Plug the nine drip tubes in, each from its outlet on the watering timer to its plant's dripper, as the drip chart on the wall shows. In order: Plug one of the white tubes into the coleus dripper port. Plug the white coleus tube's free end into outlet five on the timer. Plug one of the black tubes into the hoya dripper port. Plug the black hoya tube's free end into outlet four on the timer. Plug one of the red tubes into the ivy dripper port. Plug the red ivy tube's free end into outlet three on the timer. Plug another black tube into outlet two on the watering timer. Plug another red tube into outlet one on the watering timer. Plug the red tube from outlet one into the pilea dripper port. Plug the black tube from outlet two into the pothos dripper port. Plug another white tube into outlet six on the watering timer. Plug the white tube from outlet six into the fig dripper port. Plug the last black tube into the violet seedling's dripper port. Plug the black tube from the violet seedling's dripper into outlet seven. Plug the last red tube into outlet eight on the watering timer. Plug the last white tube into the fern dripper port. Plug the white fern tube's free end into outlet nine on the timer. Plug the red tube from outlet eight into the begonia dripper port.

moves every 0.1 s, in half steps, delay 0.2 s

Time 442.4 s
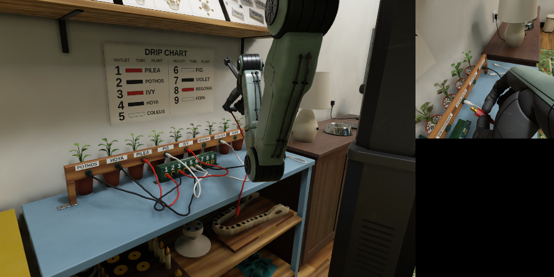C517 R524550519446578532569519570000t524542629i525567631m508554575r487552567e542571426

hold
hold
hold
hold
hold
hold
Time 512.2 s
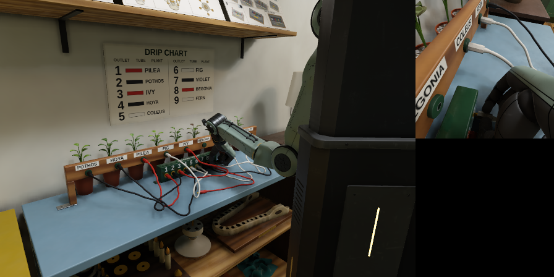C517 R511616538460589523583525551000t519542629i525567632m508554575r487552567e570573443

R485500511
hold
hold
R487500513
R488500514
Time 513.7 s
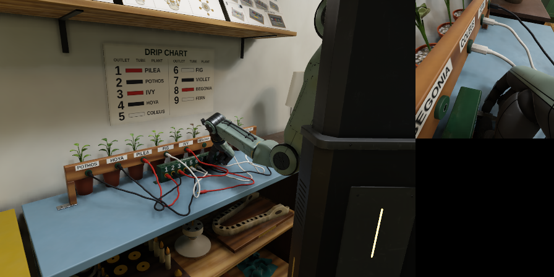C517 R510616539460589523583524551000t520543629i525567632m508554575r487552567e569573444

Rt505518490i503482488m500500502r500500501
R502502499t504508495i501492493m500499506r500498505
R500502500t502497499i499505498m499501509r500497509
Rt502493500i498510499m499499511r500499508
R500500500t502492500i499510499m500499509r500499508
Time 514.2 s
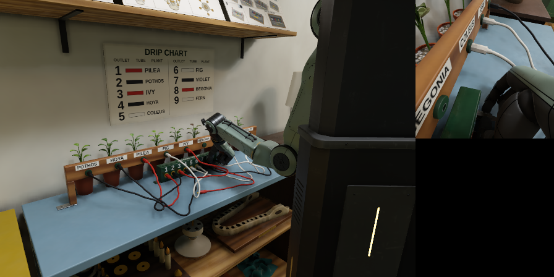C517 R510616539460589523582525551000t520542629i525568631m508553579r487550570e570573443

Rt501492501i499508500r500500508
R503498501i500502500m500500502r500499507
R504492501
R505474496t500499500i500498500
R508452491500498500500t500502500
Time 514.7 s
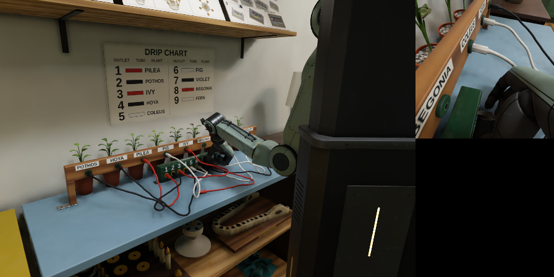C517 R510615539460589523583524551012t523534629i523579630m508552589r487548582e570573443

R508430479501492497500r500500498
R506418467501486497500r500500497
R502416455503482497500r500500497
R501420445503478495500
R501438430504472494500
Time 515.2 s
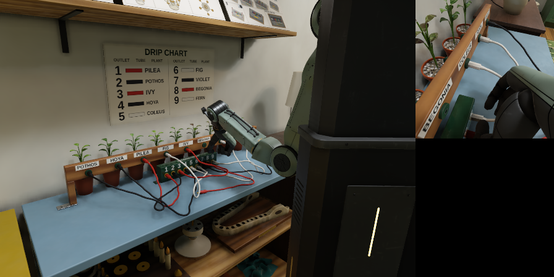C517 R511597533459589521579522557011t523535629i523577630m508553589r487548581e571573441

R501456420506466494500t499500500
R502474415506464494500
R502488413506462494500
R502498413506462494500
R502506413507464496500
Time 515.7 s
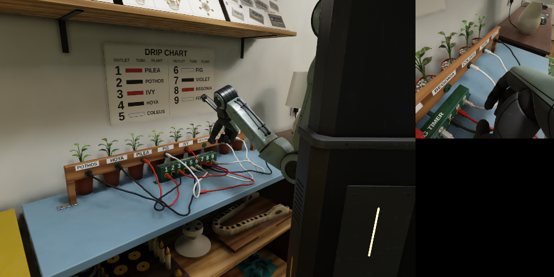C517 R510584512460590515560514579010t522535629i523577630m508553589r487548580e580576429

R502514413508464498500
R502524415508464498500
R503544417506464498500
R503562423506468500500
R501580437506474500500
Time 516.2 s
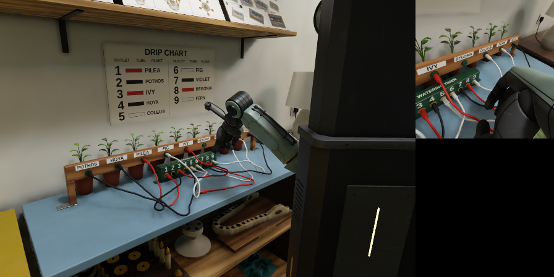C517 R510587488460591509531504595010t522535629i523577630m508553589r487548580e602575417

R499588452504478501500
R497582472501486502500
R494568489498494501500
R494540500
hold
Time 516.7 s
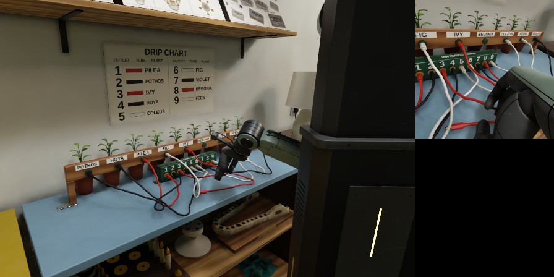C517 R510607474459591505512500599010t522535629i523577630m508553589r487548580e616572414

hold
hold
hold
hold
R496506508
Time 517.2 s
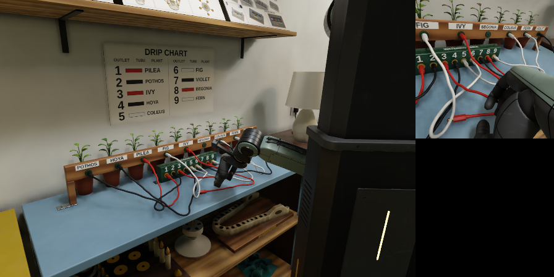C517 R510609473459591505512500599010t522535629i523577630m508553589r487548580e614572414

R494506508
R496504508
hold
hold
R504502501501498502500
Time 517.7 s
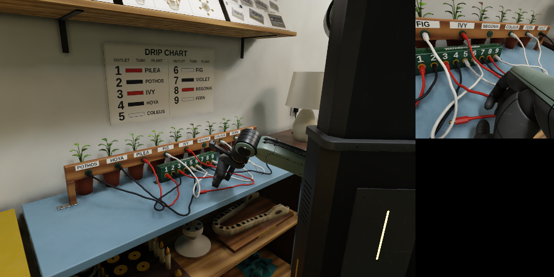C517 R508610475460591504512500599010t522535629i523577630m508553589r487548580e613573415

R499506503501490502500
R493512504500480500500
R485516505500472500500
R481520506500468500500
R481522506501466502500
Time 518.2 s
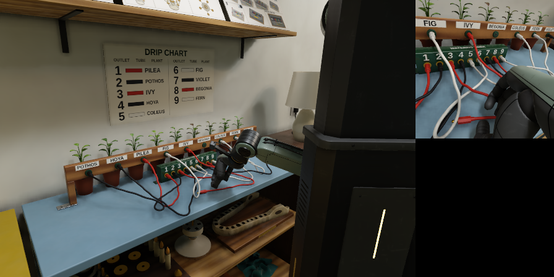C517 R506612475459591500501500600010t522535629i523577630m508553589r487548580e613572412

R480522509501468502500
R482526508501474502500
R485530507501478502500
R490532503
R494528502500496500500
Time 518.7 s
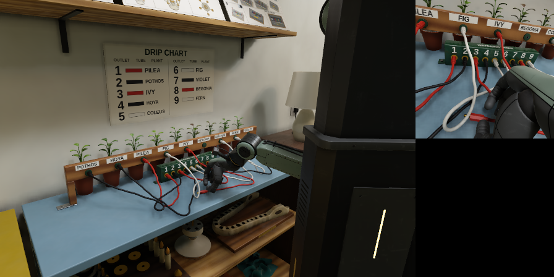C517 R500618475461591489473500596010t522535629i523577630m508553589r487548580e609573410

R497518503
R499508504
hold
hold
Rt500501500i500499501
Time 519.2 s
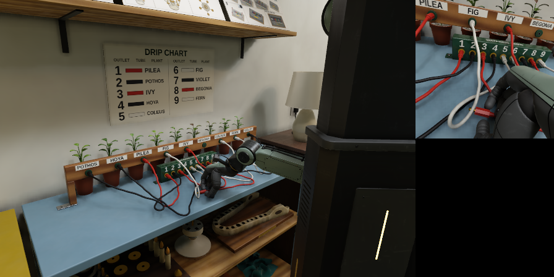C517 R499622475461591488469499595010t522535629i523577630m508553589r487548580e608573410

Rt500505500i500495501
hold
Ri500500499
Ri500502499
hold
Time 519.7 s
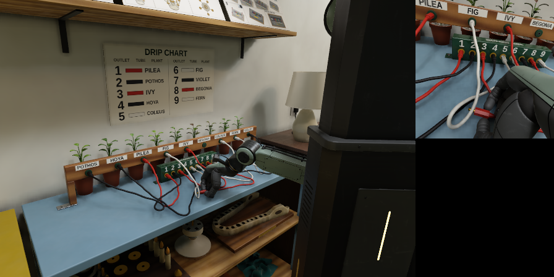C517 R499622475461591488469499595004t522539629i524573631m508553589r487548580e607573411

Rt500501500
Rt500503500
Rt500504500
hold
Rt500503500
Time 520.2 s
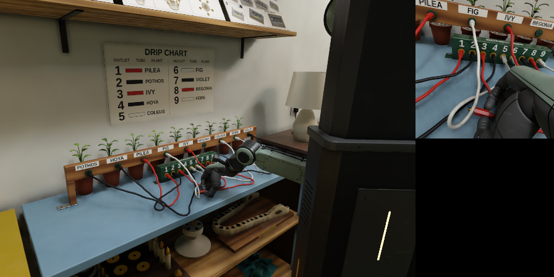C517 R499622475461591488469499595003t523541629i524575630m508553590r487548580e607573411

Rt500499500
Rt500504497i501494498m500500498r500500498
Rt501511493i502487494m500500496r500500496
Rt502517490i503483491
Rt501513493i502488494m500500496r500500496
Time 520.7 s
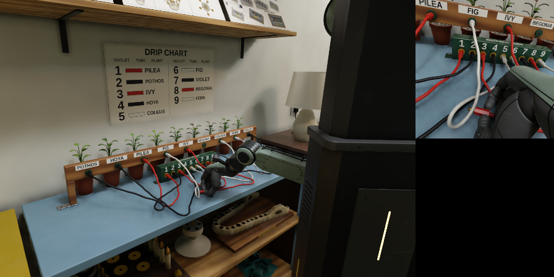C517 R499622475461591488469499595000t523544628i524574630m508553589r487548580e608573411

Rt501509496i502492497m500500496r500500497
Rt500507497i501494498m500500496r500500497
Rm500500496r500500497
Rt501509495i501491496m500500496r500501497
R504502501t501508496i501493497r500501497
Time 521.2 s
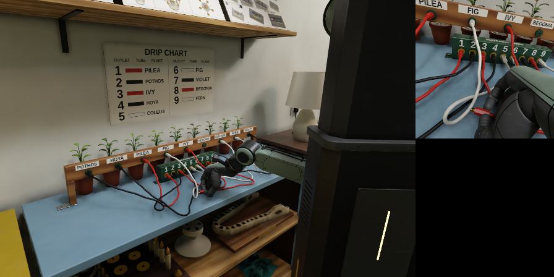C517 R499622476461591488469499595000t522545628i524572629m508553582r487548574e608573411

R515498500499504498500m500500497r500501497
R527494498499510498500m500501497r500501497
R532490496499514498500
R535484493499516498500
R540474487501522496500t501509496i501492497r499502499
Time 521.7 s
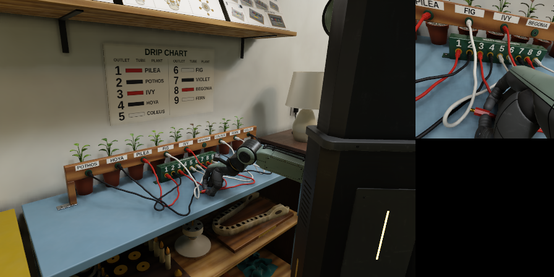C517 R501621475461592490473499596000t522545628i524572630m508553577r487550569e610573410

R544464486501528496500t502511495i502490496
R546454492501532497500t502513493i502488494
R548450499499534498500t502515492i503486493
R548448512499534496500t502517491i503484492
R544446526499534496500t502518490i503483491
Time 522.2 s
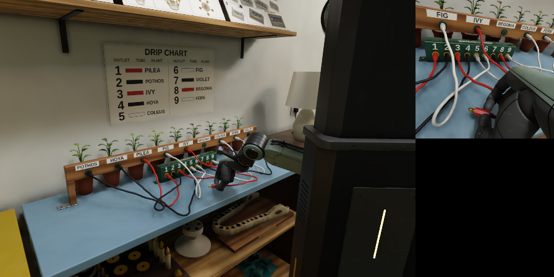C517 R513611472462593501499499600000t523546628i524571630m508554576r486552567e620570410

R541444537499536498500
R538446547499536498500
R529452556497534499500
R518460563497534499500
R507468573499536498500
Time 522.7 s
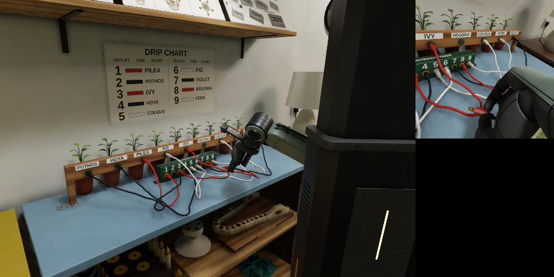C517 R524596479465593511529499596000t522546628i524571630m508554576r486552567e615572411

R497476583499536498500
R489482590499536498500
R482486594501536497500
R474492595501532497500
R466498591499530498500
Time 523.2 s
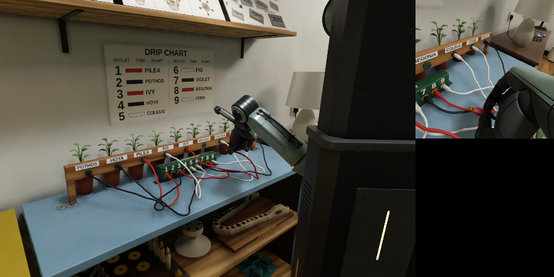C517 R525587502471593522562501579000t522546628i524571630m508554576r486552567e587576423

R460506584500526500500
R457512577502520499500
R459522563503514501500
R470528550503510501500
R479534538
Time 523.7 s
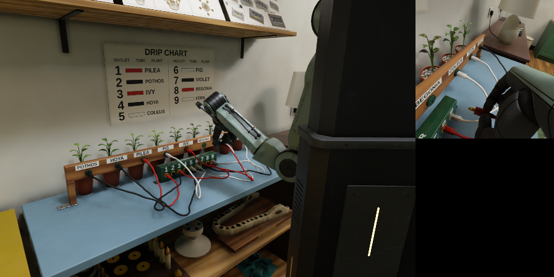C517 R514589525478594528578500563000t522546628i524571630m508554576r486552567e570574437

R483536526
R490524514
R497508505t502517490
Rt502513493i503487494m500501499r500500499
Rt501509496i502491496m500501498
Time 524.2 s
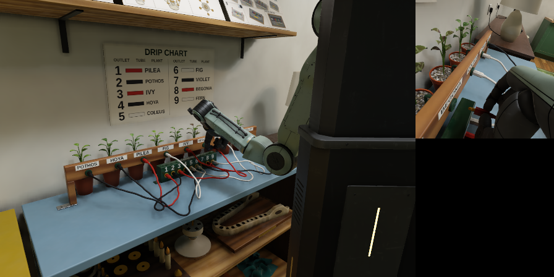C517 R507597534479593529581499559000t522546628i524571630m508554576r486552567e564572443

Rt501507496i501492496m500500499
hold
R502502499
R505500496
R507498496
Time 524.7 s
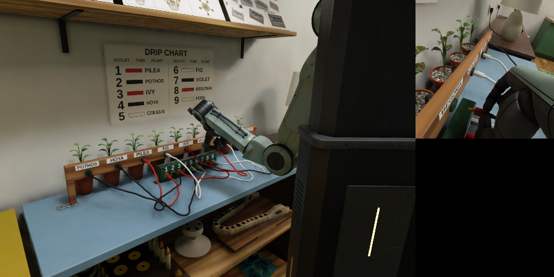C517 R507597534479593530581500559000t522545629i524571630m508554575r486552567e564572443

hold
hold
hold
hold
hold
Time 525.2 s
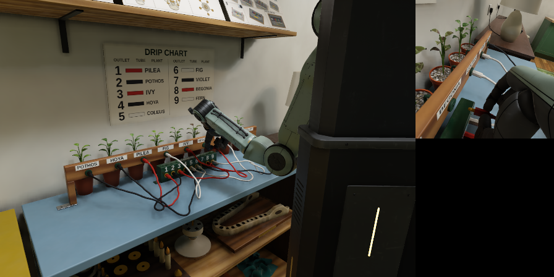C517 R508596533479593530581500559000t522545629i524571630m508554575r486552567e564572442

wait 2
R494504508498502501500
R487504517
R483504520498502501500
R487506517
R492502513501502502500
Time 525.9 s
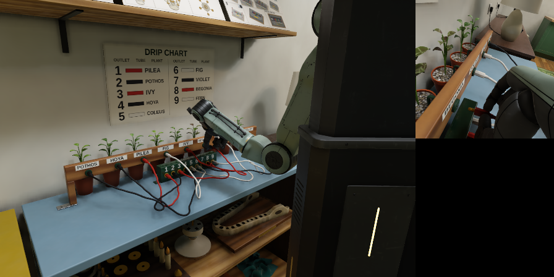C517 R506596535479593529581500559000t522545629i524571630m508554575r486552567e562571444

R495502510
R496500508
R496502508
hold
R501502504t501510495i501491496m500500501r500500501
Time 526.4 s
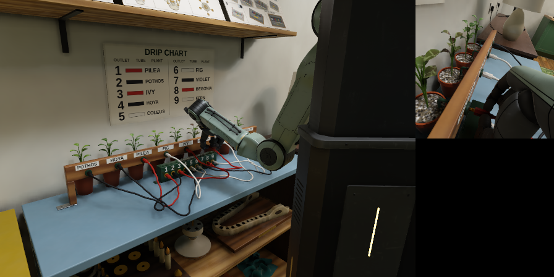C517 R503597538479593529582501557000t522545629i524571630m508554575r486552567e559569447

Rt502512494i502489495
Rt502514492i502488493
Rt503516491i503486492
Rt503517490i503484491
R501502504t503518490
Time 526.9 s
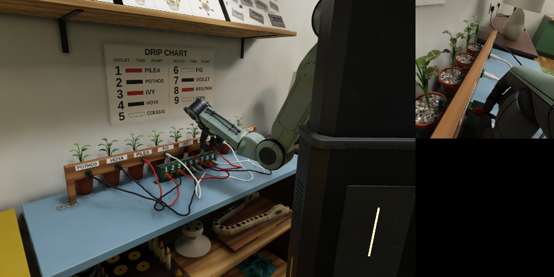C517 R503597539479593529582501557000t522545628i524571630m508554576r486552567e559569448

R497500505
R496500508
R494500508
R494500508
R492500509
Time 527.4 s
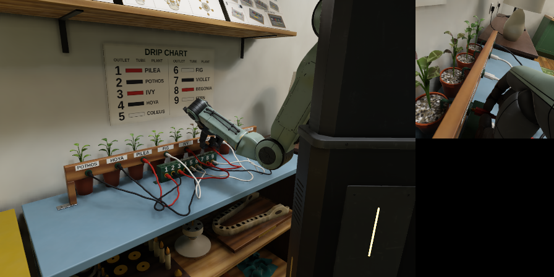C517 R502597539479593529582501557000t522546628i524571630m508554576r486552567e558569448

R490500509
R487500513
R487500513
hold
hold
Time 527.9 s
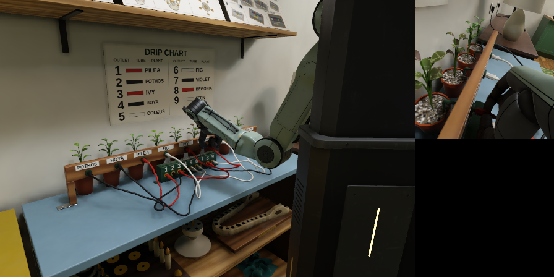C517 R501597540479593529582501557000t521546628i524572630m508554576r486552567e557568449

hold
hold
R500500500
R505502496
R505502496
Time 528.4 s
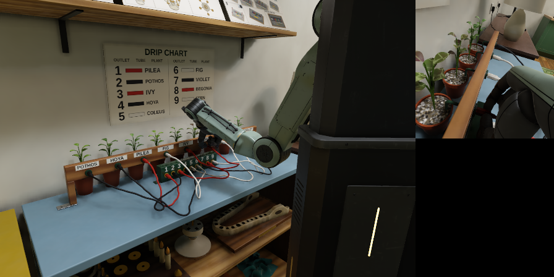C517 R500597540479593529582501557000t521547628i524572630m508554576r486552567e557568449

hold
hold
hold
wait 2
Rt503516491
R502500499t501508496i501492496
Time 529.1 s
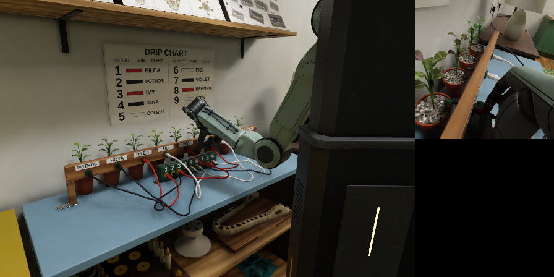C517 R501597540479593529582501557000t522546628i524572630m508554576r486552567e557568449

R501500502t499500500i500499500
Rt500499500i500501500
R501502502
Rt501499500i500501500
Rt501498500i500501500
R503498501t501493500i500505499m500500501r500499501
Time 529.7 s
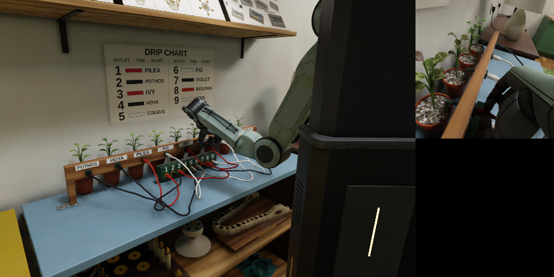C517 R500597540479593529582501557000t522545629i524573631m508554576r486552567e557568449

R504490501t500491500i499506499m500499506r500498506
R508472499t500493500m500500507r501497508
R519456500i500501500m500500507r501497508
R543454516499496498500i500498500m500500507r501499506
R566462535497494499500m500499506r500500504
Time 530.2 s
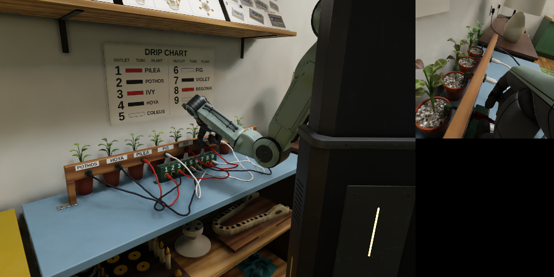C517 R501592540478593529582501558011t522536629i523580630m508553582r486549574e557568449

R575482549497492499500m500499505
R575502556499492498500m500500502
R563522553499494498500m500500501r500500501
R546534546500496500500
R526542529500498500500
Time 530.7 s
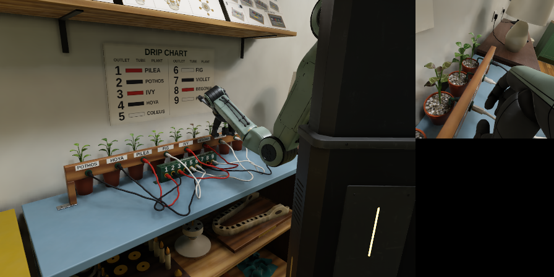C517 R518586551478594526578501563010t522536629i523578630m508553589r487549579e563569453

R508546512
R497542505
R497532503
R501518502
hold
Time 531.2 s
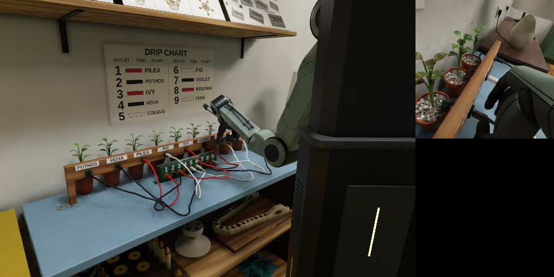C517 R522597557478594526577501564010t522536629i523578630m508552589r487549580e566569453

hold
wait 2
R500502500500498500500t500501500i500499500
R500500500t500504500i501496501
hold
Ri501495500
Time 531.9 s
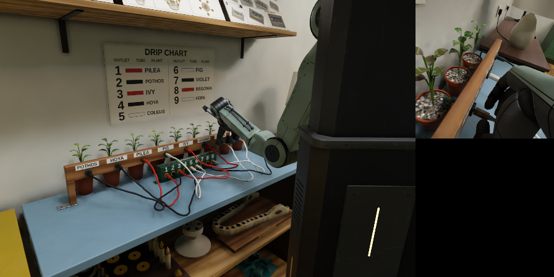C517 R522598557478594526576500564010t522536629i523577630m508552589r487549580e566570453

Rt500502500i500495500
Ri500495500
Rt500498500i500495500
Rt500499499i500499499
Rt500506497i501494496m500500499r500500498
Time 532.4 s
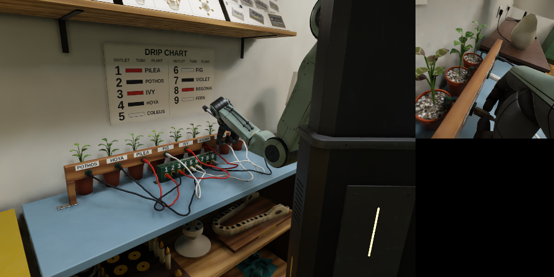C517 R522598557478594526576500565003t522540629i524571631m508552589r487549580e566570453

R504502499t502514493i503488492m500500496r500500496
Rt502518491i503483490
Rt502516492m500500496r500500496
Rt502516493i502483491m500500496r500500497
Rm500500496r500500497
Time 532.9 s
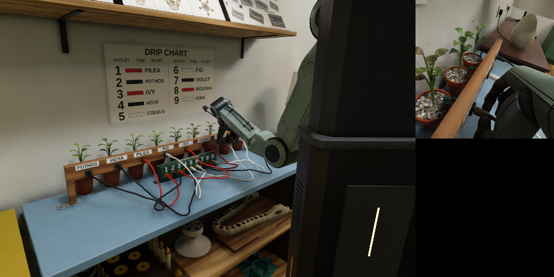C517 R522598557478594526577500564000t523542627i527568630m508553585r487549576e566570453

R500500500m500500496r500501497
Rt502516492m500500496r500501497
R503502501
R501502504m500500497r500501497
R497502505
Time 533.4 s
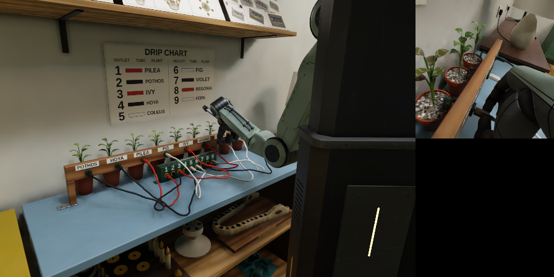C517 R522598557478594526576500564000t522542628i525568630m508553579r487550571e566570453

R496502508m500501498r500501498
R494502508r500501498
hold
hold
R494502508
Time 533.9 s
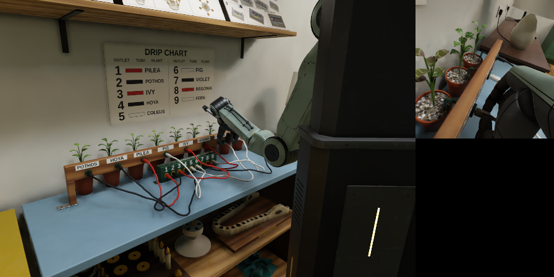C517 R522597558478594526577500564000t521543627i524568630m508554576r487551567e566569453

hold
R493502511
hold
R493502511
hold
hold
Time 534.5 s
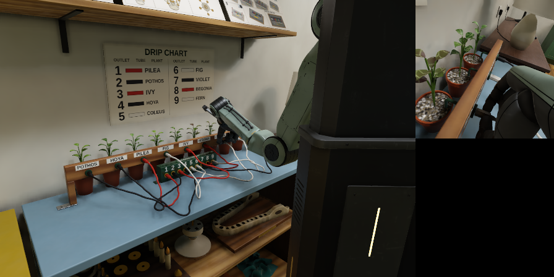C517 R522597558478594526577500564000t520543627i524568630m508554576r487551567e565569454

R494504506t503508496i502491495
R497504503t500499500i500499500
R499504503i500501500
R501504502
Rt500500499
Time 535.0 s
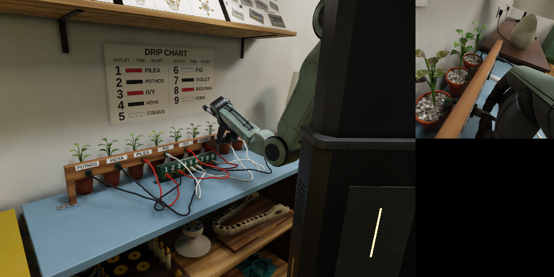C517 R522597558478594526577500564001t521541628i524569631m508554576r487551567e565569454

R506502498500500500500t500499500i500500499
R508490498t500495501i499504499m500500501r500500501
R506478494t501492502i499508499m500499506r500498506
R498462486t502494501i499507500m500500507
R486452475t502498500m500500507r500499506
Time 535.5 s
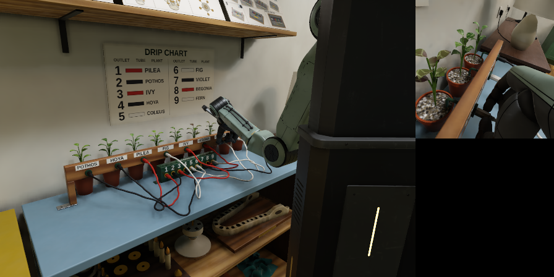C517 R522596558478594526576500565006t520538628i524572630m508554577r487551568e566569453

R465456457t501501500i500500501m500500507r500499507
R444468438t500502500m500499506r500499506
R433476429t500501500
R429484430r500500502
R429494435m500500501
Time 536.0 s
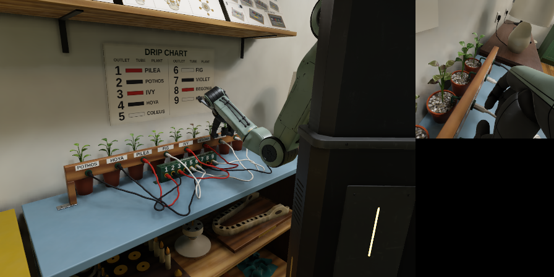C517 R512585546478594527577500564011t522535629i523577631m508552588r487548578e560569451

R427504437
R428512439
R429520443
R441530454
R454538469
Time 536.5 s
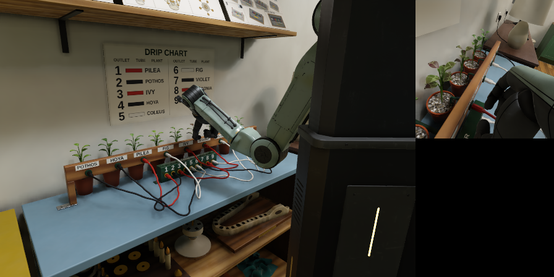C517 R492584528478594527577500564010t522536628i523577631m508552589r487548580e552567446

R475542487
R492542501
R499538504
R501530504
R503516503
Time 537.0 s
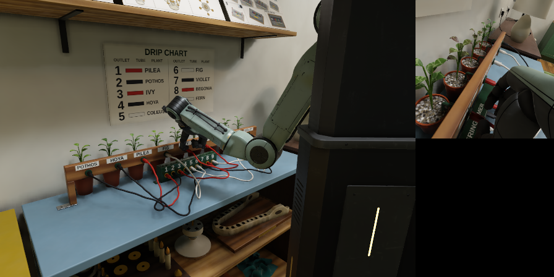C517 R482595523478594526577500564010t522536628i523577631m508552589r487548580e550567444

hold
hold
hold
R501500502t500501500i500498500
Rt500504500i500495500
hold
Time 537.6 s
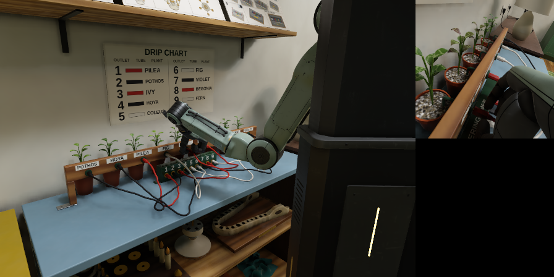C517 R482598523478594526576500564010t522536628i523577631m508552589r487548580e550567444

R503502501i501495500
Rt500502500i501495500
Rt500497500i501495500
Ri500495500
Rt501503498i501496497m500500499r500500499
